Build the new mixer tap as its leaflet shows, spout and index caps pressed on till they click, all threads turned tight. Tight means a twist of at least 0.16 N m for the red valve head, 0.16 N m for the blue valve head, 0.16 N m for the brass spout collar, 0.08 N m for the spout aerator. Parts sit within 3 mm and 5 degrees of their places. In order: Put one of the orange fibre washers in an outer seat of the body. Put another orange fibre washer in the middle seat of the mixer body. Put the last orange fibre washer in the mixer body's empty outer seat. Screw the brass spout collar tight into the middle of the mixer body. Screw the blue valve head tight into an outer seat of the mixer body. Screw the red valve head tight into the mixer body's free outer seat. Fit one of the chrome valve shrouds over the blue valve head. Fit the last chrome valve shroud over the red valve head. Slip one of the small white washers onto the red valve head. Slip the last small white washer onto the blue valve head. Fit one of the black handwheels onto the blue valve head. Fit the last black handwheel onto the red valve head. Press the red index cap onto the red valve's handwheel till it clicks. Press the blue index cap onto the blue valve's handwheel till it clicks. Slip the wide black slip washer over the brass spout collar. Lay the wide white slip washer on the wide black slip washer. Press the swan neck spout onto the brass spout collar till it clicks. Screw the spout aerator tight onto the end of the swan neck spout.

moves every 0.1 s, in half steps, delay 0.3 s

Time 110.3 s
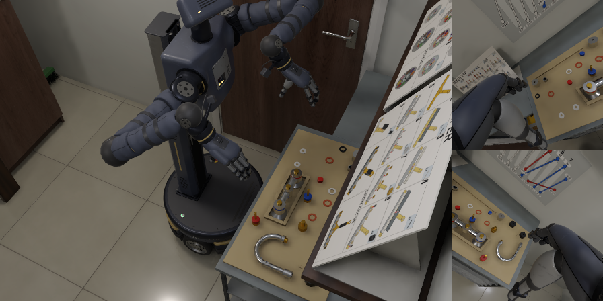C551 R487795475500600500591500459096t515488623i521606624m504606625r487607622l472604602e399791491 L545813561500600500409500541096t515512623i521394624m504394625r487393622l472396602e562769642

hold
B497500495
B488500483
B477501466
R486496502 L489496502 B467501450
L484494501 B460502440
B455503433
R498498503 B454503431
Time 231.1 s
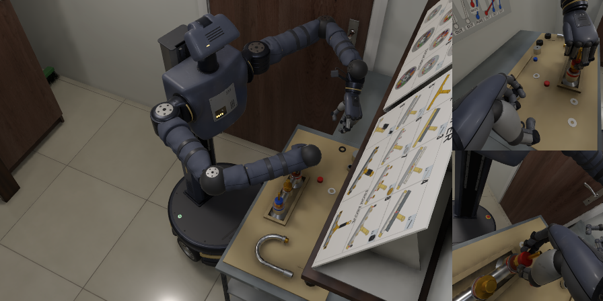C551 R543860521498600501493499600021t516528624i524564625m506565624r490543556l478542551e474817478 L583852561452587486473500596025t516481606i516425608m506457574r490460566l479461559e582820668

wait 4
Rt501516495i498490497
R500500497
hold
hold
R500500497500546500500
R499500499500592500500e424484459
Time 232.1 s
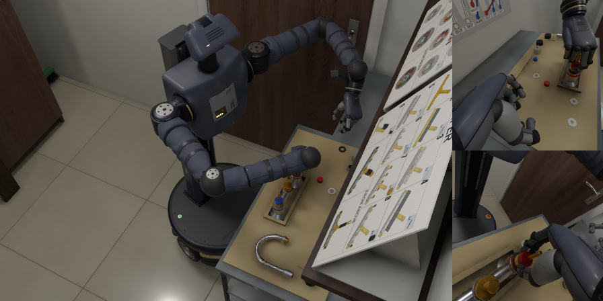C551 R543862521498600501493499600021t516528624i524564625m506565625r490543556l478542551e474818478 L583852561452587486473500596025t516481606i516425608m506457574r490460566l479461559e582820668

R497500497500608500500
R500500497500608500500t501515496e425446474
R501500499501594499500e442432487
R500500497501580499500
R500500497501574499500
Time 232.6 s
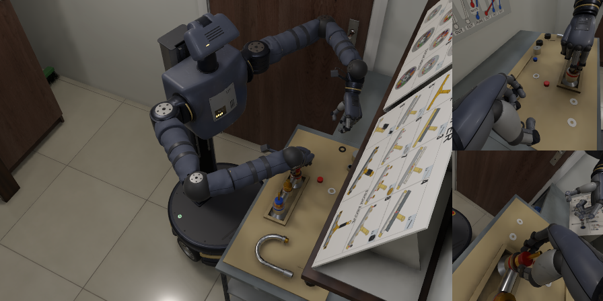C551 R543862522498600501562500579021t515529624i524564625m506566625r490543556l478542551e458812471 L583852561452587486473500596025t516481606i516425608m506457574r490460566l479461559e582819668

R500500497500570500500
R499500499500568500500e505464512
R499502499499570501500e511502502
R500500497500576500500
R500500497500582500500
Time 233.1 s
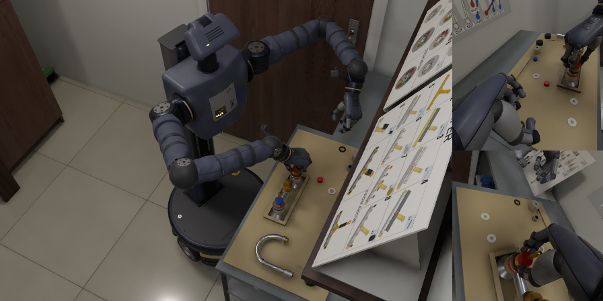C551 R543862522500600502598499522021t515528624i524564625m506565625r490543556l478542551e453796472 L583852561452587486473500596025t516481606i516425608m506457574r490460566l479461559e582819668

R500502497500590500500
R500502497499600501500
R500500497499606501500
R500500497500610500500e589488560
R500502497500610500500
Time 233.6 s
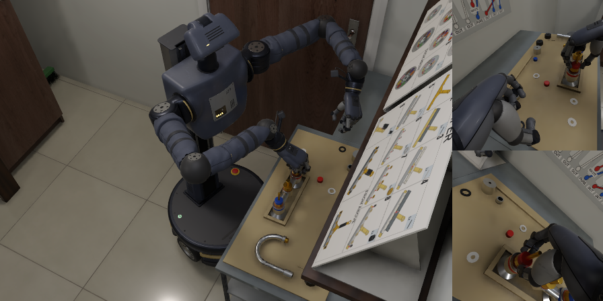C551 R543862522502600502584499445022t516528624i524564625m506565624r490543556l478542551e466796477 L583852561452587486473500596025t516481606i516425608m506457574r490460566l479461559e582819668

R500500497499610501500e576502562
R497500497500610503500t503517495i498492497m500494498e565490565
R500500497500608500500e557520550
R499500499499600501500e546552530
R499500499500576500500
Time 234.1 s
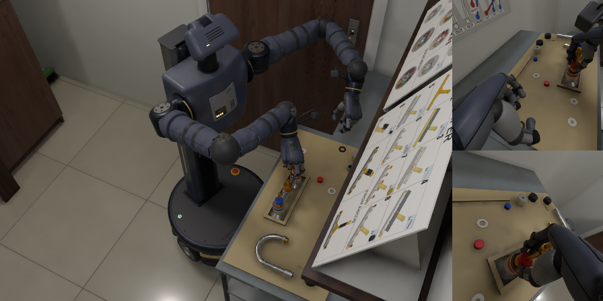C551 R543862522502600500496500400022t515527624i524563625m506564624r490543556l478542551e487794494 L583852561452587486473500596025t516481606i516425608m506457574r490460566l479461559e582819668

R500500497500552500500e517508517
R499500499500542500500e511488518
R499500499500540500500e510470525
R499502499500536500500t502513497i499493498m500495498e506424551
R499500499500524500500t500505499i500497499m500498499e504430546
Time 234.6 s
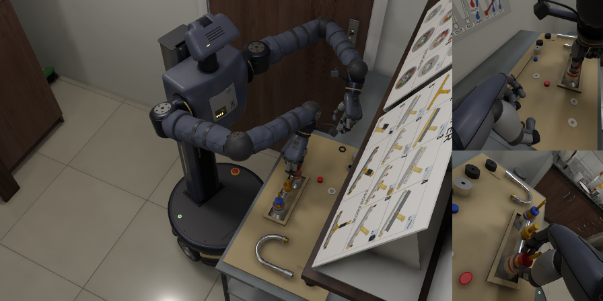C551 R543862521501600498435499424022t516527624i523563625m506564624r490543556l478542551e494800500 L583852561452587486473500596025t516481606i516425608m506457574r490460566l479461559e582819668

Rt500499500i500501500m500501500
R500500497t500498500i500502500m500502500
Rt500497500i499503500m500503500
Rt500496500i500504500m500504500
Rt500496500i500506500m500505500r500499502l500500502
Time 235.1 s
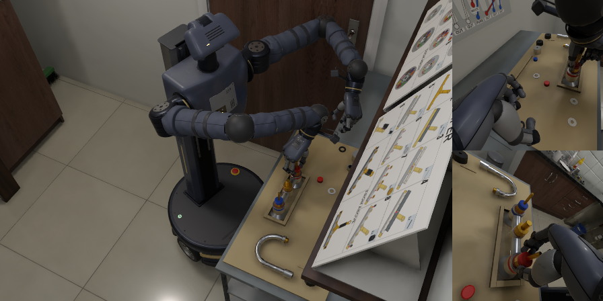C551 R543862521500600498422499437025t515525624i523565625m506566625r490543556l478542551e495789508 L583852561452587486473500596025t516481606i516425608m506457574r490460566l479461559e582819668

Rt500497500r500498506l500499503
Rt500499500r500498504l500499505
R499500499500478500500m500501501r500499507l501498505e493512483
R496500499503434503500r500499505l500499503e482532454
R496498499504402501500r500499505e470552431
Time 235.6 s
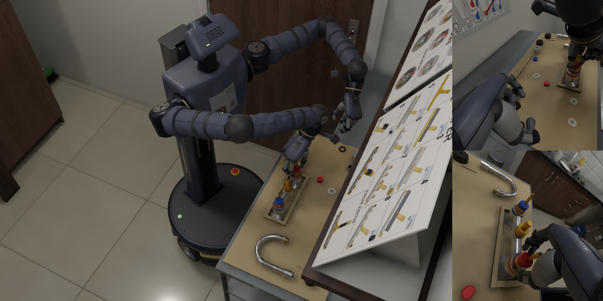C551 R543862521500600498422499437035t515521624i523571625m506571625r490541560l478541554e495789508 L583852561452587486473500596025t516481606i516425608m506457574r490460566l479461559e582819668

R500498497503390500500r500500502l500500502
R500500497500388500500l501499502
R500498500499388499500
R500498503499388499500
R500500500500388500500
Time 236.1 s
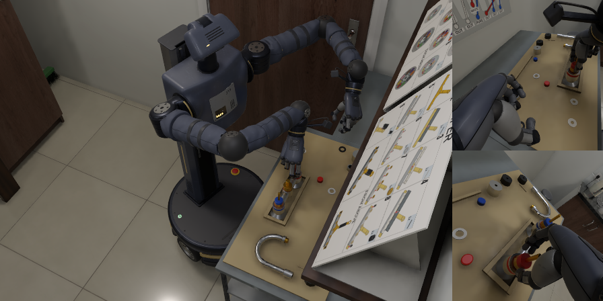C551 R543862521500600501496501400036t515521624i523572625m506572625r490540566l478539559e487795493 L583852561452587486473500596025t516481606i516425608m506457574r490460566l479461559e582819668

R499500499500388500500e416504441
R500500500501388499500
R499500501501392499500
R500500500501404499500e428518463
R501500499500412500500
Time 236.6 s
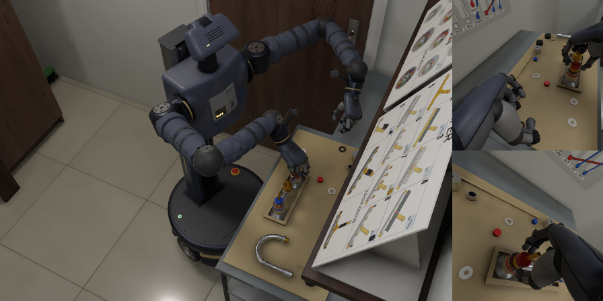C551 R543862521500600500585500448036t515521624i523572625m506572625r490541566l479539559e466795478 L583852561452587486473500596025t516481606i516425608m506457574r490460566l479461559e582819668

R501500499501418501500
R503500500503424500500
R501500499501428499500
R501500499501426499500e502566489
R500500500500422500500e519600493
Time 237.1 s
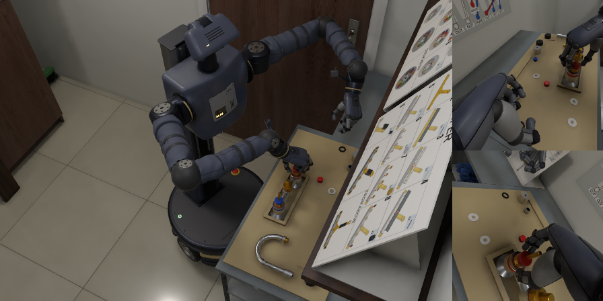C551 R543862522500600500596500527036t515521624i523572625m506572625r490541566l479539559e453801471 L583852561452587486473500596025t516481606i516425608m506457574r490460566l479461559e582819668

R500502500500418500500t500503500i501498500m500496500e537612506
R499502499500408500500t500505500i501496500m500495500
R500502500499398499500m500495500
R501498501499392499500t500504500i500496500m500495500
R499500501499390499500t500504500i500496500m500500499
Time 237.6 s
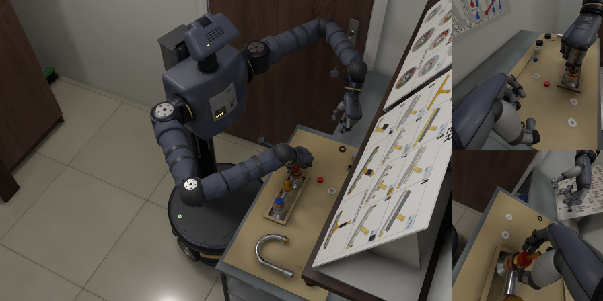C551 R543862521499600501551500586031t515523624i524570625m506569626r490541566l479539559e460823471 L583852561452587486473500596025t516481606i516425608m506457574r490460566l479461559e582819668

R499500501500424500500t500504500i500496500
R500500500500468500500t500499500i500496500m500501500
R499500499t499501499i499501500
R499500499497504500500t499507498i499498499m500497499
R499500499497538500500t500513497i499496499m500495498r500500497l500500498e470494479
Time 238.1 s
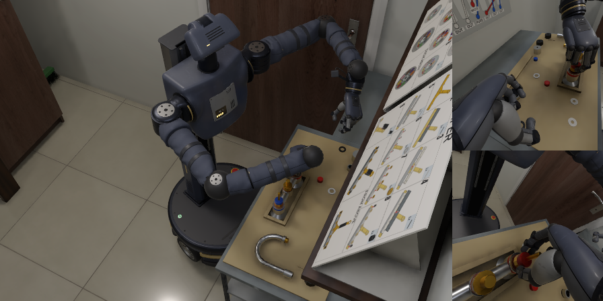C551 R543862522500600501479499598026t516526625i524565625m506568625r490541566l479539559e477825480 L583852561452587486473500596025t516481606i516425608m506457574r490460566l479461559e582819668

R500500500499580501500t501510498l501500497
R499500499500602500500t501511498i499495499
R499500499501606499500i499494499m500496499r500500497l501501497e420484461
R500500500501602499500t502512497i499493498m500495499
R501500499501596499500t503513497i499492498m500494498r500500497l500500498
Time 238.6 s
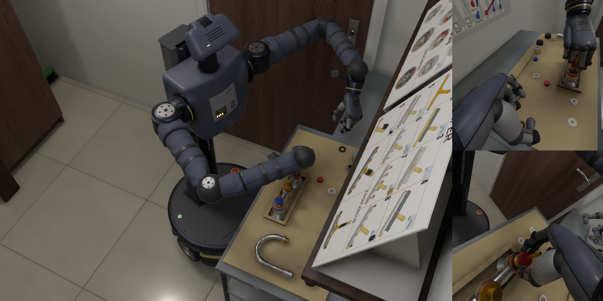C551 R543862521500600500528501596023t515528624i524565625m506566625r490540563l479539557e466825474 L583852561452587486473500596025t516481606i516425608m506457574r490460566l479461559e582819668

R501500499500590500500t503511497i499493498m500495498r500500497l500500498
R500500500500586500500t502512497l500500498
R501500499500584500500t502515496i498492498m499494498r499501497l500501498e496478499
R501500499501588501500t502516495i498491497 Le499498501
R501500499501592501500l500501499e533486511
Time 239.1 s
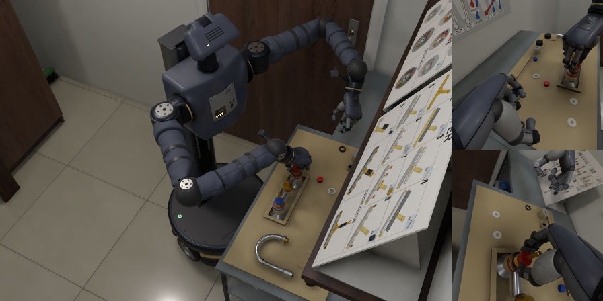C551 R543862521500600500592500540022t515528624i524565625m506566625r491540559l479540553e453816469 L583852561452587486473500596025t516481606i516425608m506457574r490460566l479461559e582819668

R501502499500598500500m500494498r500501499l500501499
R501500496500604500500
R501500496500608500500
R501500496499608501500r500501499l500501499e588488548
R500500497499608501500e586452563
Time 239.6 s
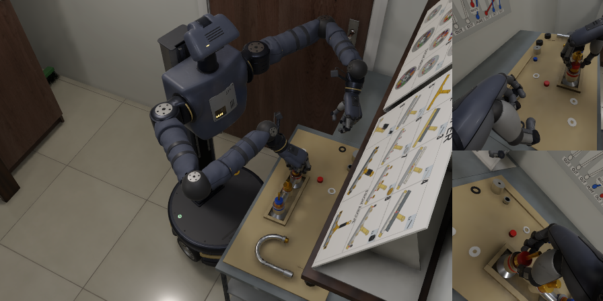C551 R543862522500600501584501446022t516528624i524565625m506565625r490542557l478541551e464813473 L583852561452587486473500596025t516481606i516425608m506457574r490460566l479461559e582819668

R500502497499608501500e575418572
R498500496499610501500e563406580
R500500494500610503500e556440573
R500500494501610501500e548508548
R497500495501610501500e540534533
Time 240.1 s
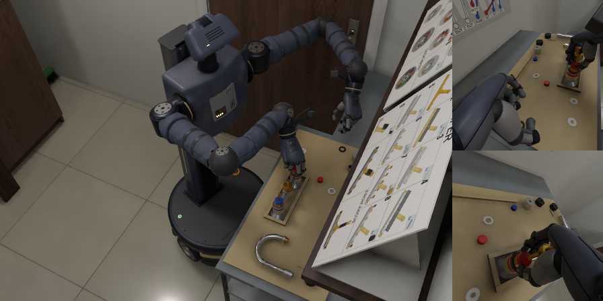C551 R543862522501600500510500400022t516528624i524564625m506564624r490543556l478542551e485798490 L583852561452587486473500596025t516481606i516425608m506457574r490460566l479461559e582819668

R497500495501584501500t501509498i499496499m500498499e526514525
R497500497500540500500t501501500i500501500m500501500
Rt501499500i500502500m500502500
Rt501498500i500504500m500503500
Rt501498499i500505500m500504500
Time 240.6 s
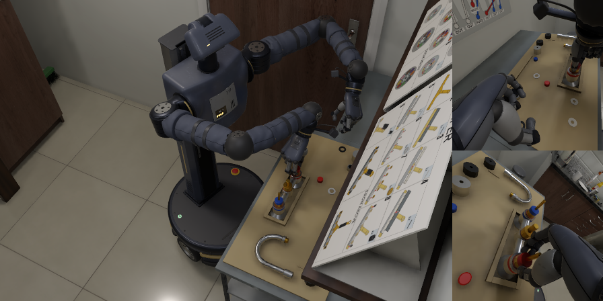C551 R543862521500600499437500423023t514526624i523564625m506565624r490543556l478542551e494800500 L583852561452587486473500596025t516481606i516425608m506457574r490460566l479461559e582819668

Rt501498499i500505500m500505500r500499502l500499501
Rt501498500i500504501m500504501r500497503l501497503
Ri500503501m500503501r500498506l500499504
Rt500500501r500499504l501498505
R500500503r500500503l501499506
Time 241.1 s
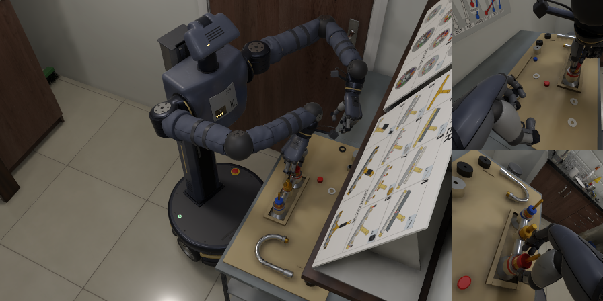C551 R543862521500600500436500423034t515522624i523570625m506570625r490541557l478541552e494800499 L583852561452587486473500596025t516481606i516425608m506457574r490460566l479461559e582819668

Rr500500502l501499504
Rm500501500r500500502
Rr500500502l500500501
Rr500500502l500500501
R500500500500494500500r500500502
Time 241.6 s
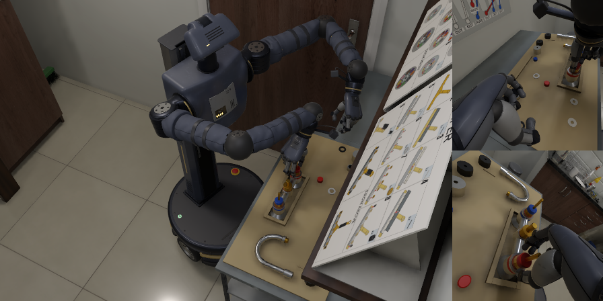C551 R543862521500600500436500423036t515521625i523572626m506572625r490540563l479539559e494800500 L583852561452587486473500596025t516481606i516425608m506457574r490460566l479461559e582819668

R500500500500456500500r500500502
R499500499500416500500
R499500499500398500500e459446477
R499498499500394500500e450440475
R499498501500394500500
R500500500500394500500
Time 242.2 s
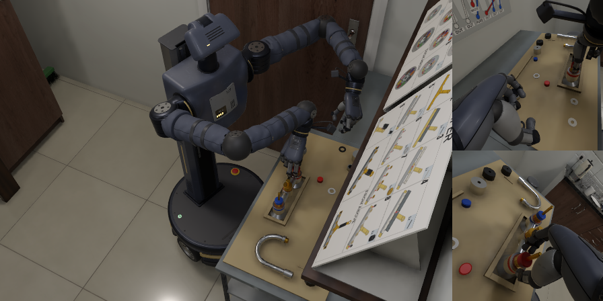C551 R543862521500600500474500404036t515521625i523572626m506572625r490540566l479539559e489794496 L583852561452587486473500596025t516481606i516425608m506457574r490460566l479461559e582819668

R501500499500392500500
R500500500500392500500
R499500501501394499500
R500500500501396499500e417526448
R500500500501404499500
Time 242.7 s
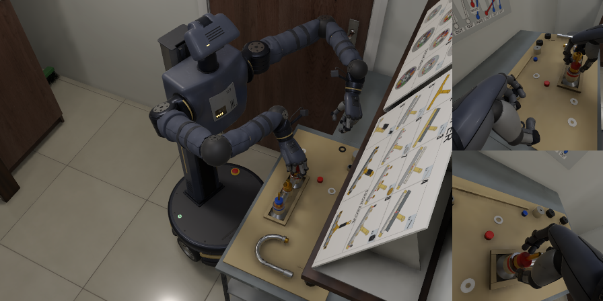C551 R543862521500600500568500426036t515521625i523572626m506572625r490540566l479539559e470791482 L583852561452587486473500596025t516481606i516425608m506457574r490460566l479461559e582819668

R500500500503414500500
R501500499503422500500
R503500497501426499500
R501500499500428500500
R500500500500426500500e505566488
